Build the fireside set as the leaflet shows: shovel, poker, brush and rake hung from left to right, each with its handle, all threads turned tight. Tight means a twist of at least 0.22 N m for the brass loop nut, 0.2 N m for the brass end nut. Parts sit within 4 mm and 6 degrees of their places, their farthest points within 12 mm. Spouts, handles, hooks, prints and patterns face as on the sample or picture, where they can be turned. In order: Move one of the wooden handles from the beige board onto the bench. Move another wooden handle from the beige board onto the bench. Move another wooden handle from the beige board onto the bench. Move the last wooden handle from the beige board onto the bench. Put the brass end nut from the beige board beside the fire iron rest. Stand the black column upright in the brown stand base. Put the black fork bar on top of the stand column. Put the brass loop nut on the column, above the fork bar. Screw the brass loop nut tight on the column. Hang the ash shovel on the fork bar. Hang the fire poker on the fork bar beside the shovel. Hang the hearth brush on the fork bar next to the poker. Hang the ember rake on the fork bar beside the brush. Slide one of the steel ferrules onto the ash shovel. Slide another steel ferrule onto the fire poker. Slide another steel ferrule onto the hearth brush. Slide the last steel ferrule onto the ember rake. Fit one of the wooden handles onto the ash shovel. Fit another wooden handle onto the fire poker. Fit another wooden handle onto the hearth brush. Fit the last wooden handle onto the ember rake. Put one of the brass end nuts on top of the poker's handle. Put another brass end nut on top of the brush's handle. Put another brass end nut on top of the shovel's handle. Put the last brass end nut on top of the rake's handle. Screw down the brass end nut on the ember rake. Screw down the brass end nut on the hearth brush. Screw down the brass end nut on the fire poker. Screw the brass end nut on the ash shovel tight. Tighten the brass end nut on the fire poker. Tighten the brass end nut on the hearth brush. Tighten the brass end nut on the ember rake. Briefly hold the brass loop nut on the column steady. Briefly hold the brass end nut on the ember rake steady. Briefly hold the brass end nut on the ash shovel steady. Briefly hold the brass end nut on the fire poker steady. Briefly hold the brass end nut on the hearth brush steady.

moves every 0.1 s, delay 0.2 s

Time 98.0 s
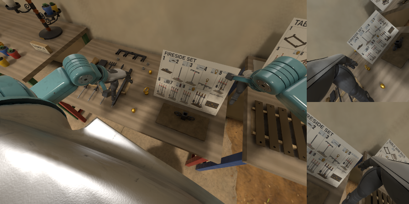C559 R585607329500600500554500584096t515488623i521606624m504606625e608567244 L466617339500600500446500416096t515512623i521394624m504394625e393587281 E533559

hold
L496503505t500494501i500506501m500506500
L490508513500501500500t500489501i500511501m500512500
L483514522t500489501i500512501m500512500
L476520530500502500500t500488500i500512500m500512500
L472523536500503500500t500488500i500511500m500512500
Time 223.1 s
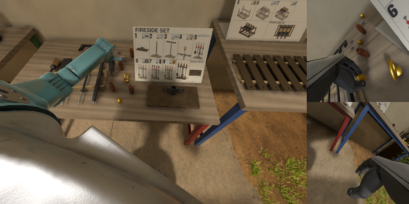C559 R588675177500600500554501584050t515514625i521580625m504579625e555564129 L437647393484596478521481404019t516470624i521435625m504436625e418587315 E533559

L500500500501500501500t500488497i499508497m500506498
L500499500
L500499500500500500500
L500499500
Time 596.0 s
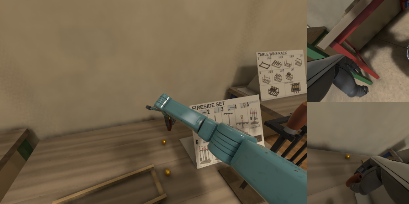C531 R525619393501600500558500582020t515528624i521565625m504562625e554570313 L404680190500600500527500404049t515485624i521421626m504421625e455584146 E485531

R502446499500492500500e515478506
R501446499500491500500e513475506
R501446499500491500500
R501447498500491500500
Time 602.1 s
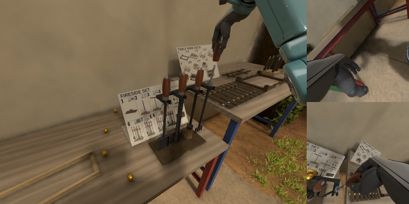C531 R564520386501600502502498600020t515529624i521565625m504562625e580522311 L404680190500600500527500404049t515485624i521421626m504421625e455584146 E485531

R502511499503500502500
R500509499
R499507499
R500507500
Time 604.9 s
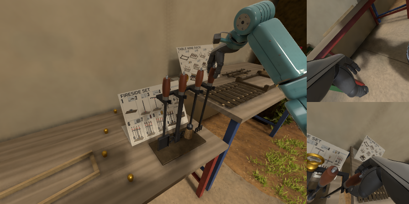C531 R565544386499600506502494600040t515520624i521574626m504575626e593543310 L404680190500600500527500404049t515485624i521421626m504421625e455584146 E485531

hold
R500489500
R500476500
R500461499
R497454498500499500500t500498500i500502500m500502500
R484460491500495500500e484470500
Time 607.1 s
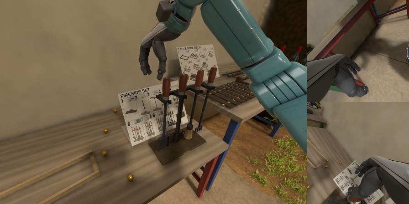C531 R499534347499600502433498574044t515518624i521576626m504576626e570531315 L404680190500600500527500404049t515485624i521421626m504421625e455584146 E485531

R487553491500495500500
R488553491500496500500e507530499
R488553491499496500500e505530498
R488553490499495500500e501534497
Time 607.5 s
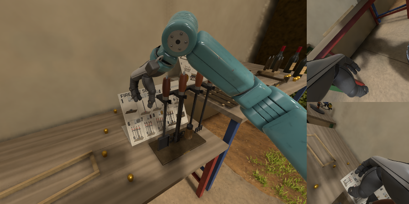C531 R492556342499600501427498568044t515518624i521576626m504577626e571545317 L404680189500600500527500404049t515485624i521421626m504421625e455584146 E485531

R487554490500495500500
R487553490500495500500
R488553490500496500500
R488553491500496500500
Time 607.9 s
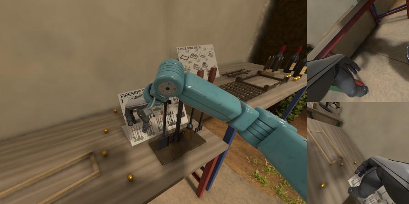C531 R487579338499600501422499563044t515518624i521576626m504577626e572559315 L404680190500600500526500404049t515485624i521421626m504421625e455584146 E485531

R488554491500495500500
R488554490500495500500
R488553490500496500500
R488551491500496500500e495522491
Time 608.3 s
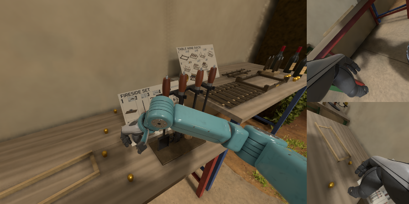C531 R482602334500600500418500558044t515518624i521576626m504577626e572571312 L404680190500600500526500404049t515485624i521421626m504421625e455584146 E485531

R488547492500496500500
R492537494500497500500
R494525495500498500500
R497513497
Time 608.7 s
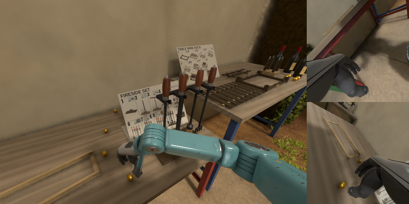C531 R477622330500600500415500553044t515518624i521576626m504577626e570581308 L404680190500600500526500404049t515485624i521421626m504421625e455584146 E485531

hold
hold
hold
R501509500
R501518500499499500500
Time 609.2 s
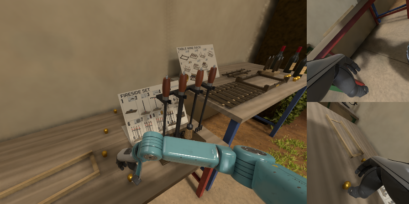C531 R476627329500600500414500552044t515518624i521576626m504577626e569585307 L404680190500600500527500404049t515485624i521421626m504421625e455584146 E485531

R501523500
R501522499
R501520499
R500516500
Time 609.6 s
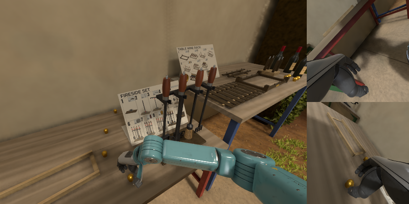C531 R476633329500600499414500551044t515518624i521576626m504577626e569587305 L404680189500600500527500404049t515485624i521421626m504421625e455584146 E485531

R500510500
hold
R500500500
Rt500503500i500496500m500496500
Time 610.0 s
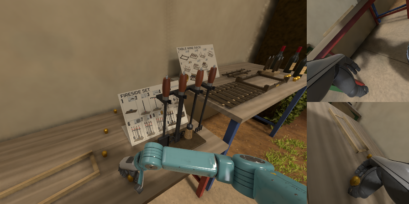C531 R476640329500600499414500551044t515518624i521576626m504577626e569590303 L404680190500600500527500404049t515485624i521421626m504421625e455584146 E485531

Rt500505500i500494500m500494500
Rt500505500i500494500m500494500
Rt500504500i500494500m500494500
Rt500504500i500494500m500494500
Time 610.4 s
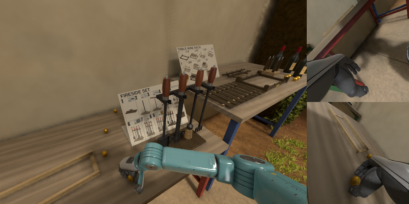C531 R476640329500600499414500551036t515521624i521572626m504572626e569590303 L404680190500600500527500404049t515485624i521421626m504421625e455584146 E485531

Rt500504500i500494500m500494500
Rt500504500i500494500m500494500
Rt500504500i500494500m500494500
Rt500502500m500494499
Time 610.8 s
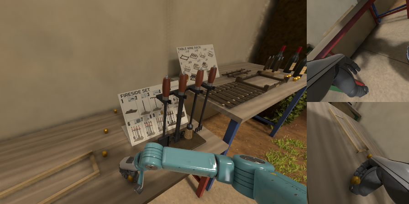C531 R476640329500600499414500551024t515525624i521565626m504565626e569590303 L404680190500600500527500404049t515485624i521421626m504421625e455584146 E485531

Rt500503499i500497499m500498499
Rt500509498i499495498m500498498
Rt501514496i499493497m501497498
Rt501514496i499492497
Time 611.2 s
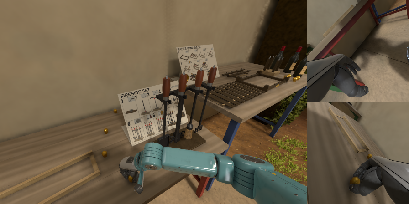C531 R476640329500600499414500551021t515526625i521561626m504562626e569590303 L404680190500600500527500404049t515485624i521421626m504421625e455584146 E485531

Rt501514496i500491497m500495498
Rt501513497
Rm500494498
hold
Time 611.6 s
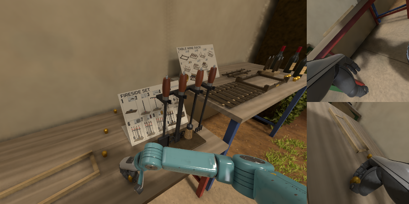C531 R476640329500600499414500551019t515528624i521561625m504562625e569590303 L404680190500600500527500404049t515485624i521421626m504421625e455584146 E485531

R500498500
R500489500
R501478500
R505465501e507484509
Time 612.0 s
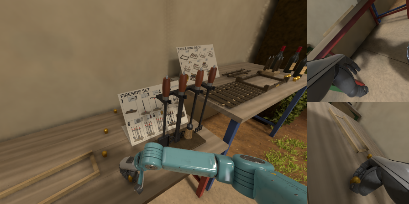C531 R476640329500600499414500551019t515527624i522561625m504562625e569590303 L404680189500600500527500404049t515485624i521421626m504421625e455584146 E485531

R511456501e512479511
R518452501e517477510
R522452501500500500500e520478508
R524452501e520477507
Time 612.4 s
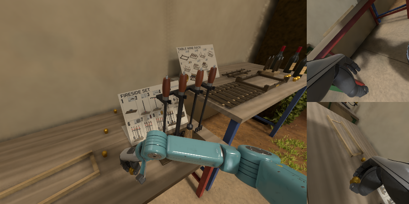C531 R479624329500600500414500551019t515527624i522561625m504562625e571584306 L404680190500600500527500404049t515485624i521421626m504421625e455584146 E485531

R524453500e519476506
R524453501
R524452501
R524452501
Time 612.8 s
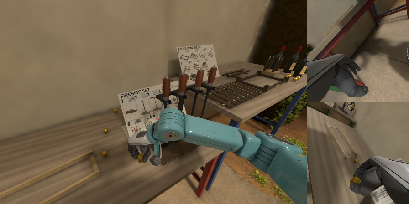C531 R490604329500600500414500551019t515527624i522561625m504562625e580575309 L404680190500600500526500404049t515485624i521421626m504421625e455584146 E485531

R523453501
R523453501
R524452501
R524452501
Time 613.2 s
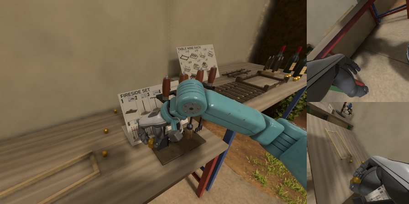C531 R500584330500600500414500551019t515527624i522561625m504562625e587564310 L404680190500600500527500404049t515485624i521421626m504421625e455584146 E485531

R524453501501500500500
R523453502
R523453503e507472498
R523453506
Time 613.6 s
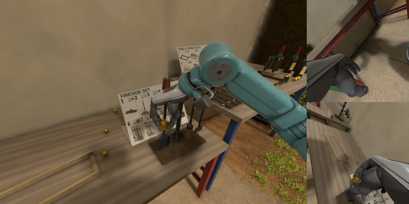C531 R510564330499600501414499551019t515527624i522561625m504562625e592554310 L404680190500600500527500404049t515485624i521421626m504421625e455584146 E485531

R522453511500500499500
R519456519
R516459527
R513464535
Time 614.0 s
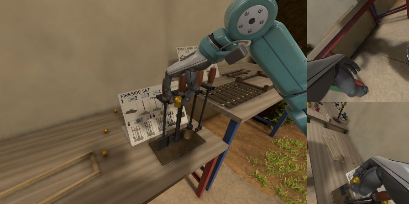C531 R519544334500600501414500551019t515527624i522561625m504562625e594544310 L404681190500600500527500404049t515485624i521421626m504421625e455584146 E485531

R511468540
R509471543
R508473544501501500500
R507481540
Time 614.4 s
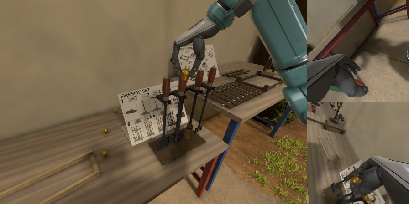C531 R525529349500600500414500551019t515527624i522561625m504562625e588534311 L404681190500600500527500404049t515485624i521421626m504421625e455584146 E485531

R505491533
R503504520
R501513508
R501511502
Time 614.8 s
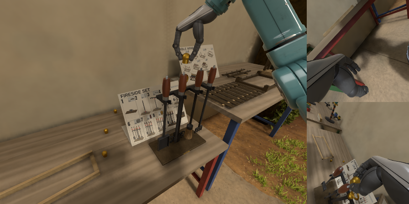C531 R528522364500600500414500551019t515527624i522561625m504562625e578525312 L404681190500600500527500404049t515485624i521421626m504421625e455584146 E485531

R500504501
R499500500
hold
R500501500501500499500
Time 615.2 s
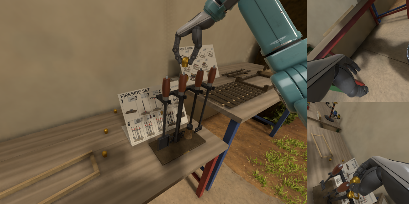C531 R528526365500600501414500551019t515527624i522561625m504562625e579527313 L404681190500600500527500404049t515485624i521421626m504421625e455584146 E485531

R500506499502500498500
R500511499503500498500
R500512499
R500509499501500499500
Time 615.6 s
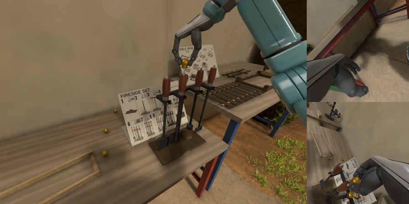C531 R528528365502600503414500551019t515527624i522561625m504562625e579528313 L404681190500600500527500404049t515485624i521421626m504421625e455584146 E485531

R500507499
R500506500
R500504501
R500501500
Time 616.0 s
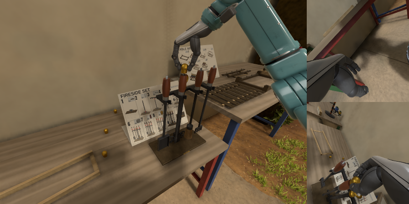C531 R528532365503600505414500551019t515527624i522561625m504562625e582531313 L404681190500600500527500404049t515485624i521421626m504421625e455584146 E485531

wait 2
R500501500
R500502500500502500500
R499502501500515500500e506500498
R499502502500530500500
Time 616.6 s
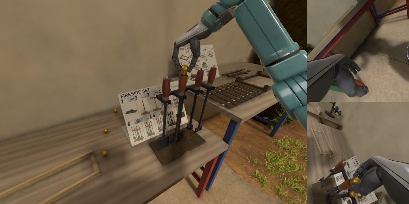C531 R528532365503600504414500551019t515527624i522561625m504562625e582532313 L404681190500600500527500404049t515485624i521421626m504421625e455584146 E485531

R499501502500537500500
R500501502500538500500
R500501502500538500500
R500501502500538500500e489489501
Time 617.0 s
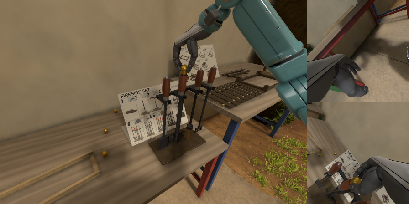C531 R528532365504600503438500578018t515528624i522560625m504561625e584532313 L404680190500600500526500404049t515485624i521421626m504421625e455584146 E485531

R499501501500538500500e490482498
R500501501500536500500t501510498i499495499m500496499e489475496
R501500501500523500500t501503500i500499500m500499500
Rt500499500i500501500m500501500
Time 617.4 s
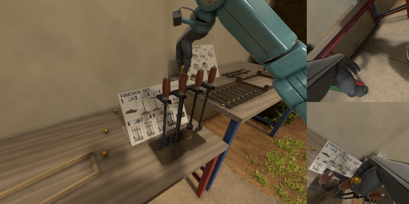C531 R528532365505600500488500599017t515528624i522559625m504561625e580526312 L404680189500600500526500404049t515485624i521421626m504421625e455584146 E485531

Rt500498500i500502500
Rt500498500i500503500m500502500
Rt500498500i500503500m500503500
Rt500495500i500508500m500507500
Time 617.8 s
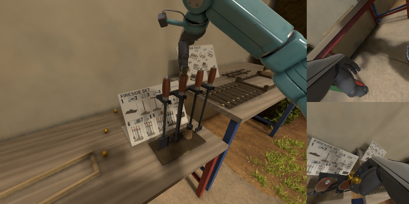C531 R528533366506600499509500600021t515526624i521561625m504563626e578523312 L404681190500600500527500404049t515485624i521421626m504421625e455584146 E485531

Rt500492499i500511500m500510499
Rt500495500i500510500
hold
hold
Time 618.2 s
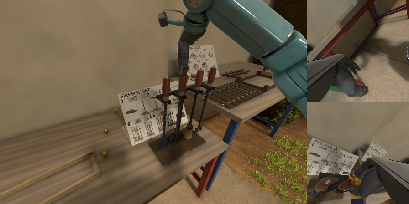C531 R528533366505600499508500600036t515520624i522570625m504571625e578523312 L404681190500600500527500404049t515485624i521421626m504421625e455585146 E485531

hold
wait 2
R500489500e498489497
R498479498t500498500i500502500m501502500e496479493 Le501500500
R493474487500495501500e500476490
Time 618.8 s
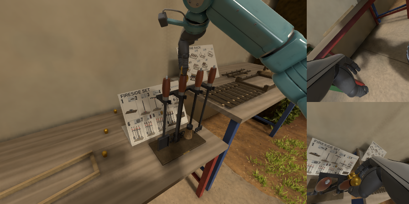C531 R528533366506600499508500600040t515519624i522574625m504574625e578523312 L404681190500600500526500404049t515485624i521421626m504421625e455584146 E485531

R489481475500489501500e508480489
R495498464500486501500e525493489
R503517458500486501500e536507491
R510530458499486501500
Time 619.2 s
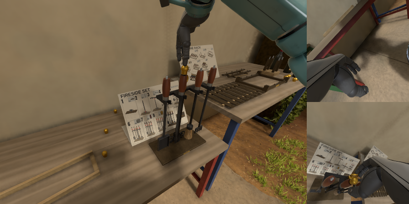C531 R525524359505600500498500600044t515517624i522576625m504576625e579514308 L404681190500600500527500404049t515485624i521421626m504421625e455584146 E485531

R512535461499486501500
R513541467499486501500
R511545473499485501500
R499546478498484501500
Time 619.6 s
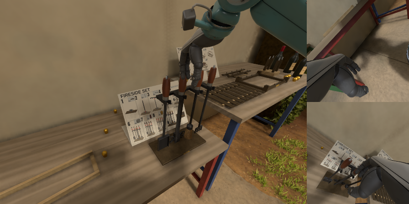C531 R529536342504600501478500597044t515517624i522576625m504576625e594520304 L404681190500600500527500404049t515485624i521421626m504421625e455584146 E485531

R485544482498484501500
R470539487499485501500
R460532492499486502500
R457528495499487502500
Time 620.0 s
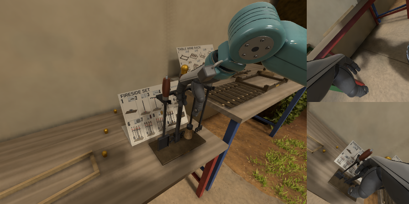C531 R526555333502600500456501590044t515517624i522576625m504576625e604531302 L404681190500600500527500404049t515485624i521421626m504421625e455584146 E485531

R461525498500488501500
R477521505500490501500
R492515510500493501500
R501508509
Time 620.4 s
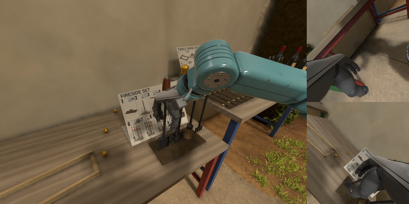C531 R509567331501600500440500580044t515517624i522576625m505576625e596537308 L404681190500600500527500404049t515485624i521421626m504421625e455584146 E485531

hold
hold
hold
B501504500
B501513500
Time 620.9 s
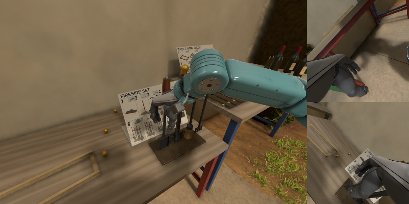C531 R509570334500600500437500577044t515517624i522576625m504576625e595540309 L404681190500600500526500404049t515485624i521421626m504421625e455584146 E485531

B502526500
B503540500
B504550499
B504557499
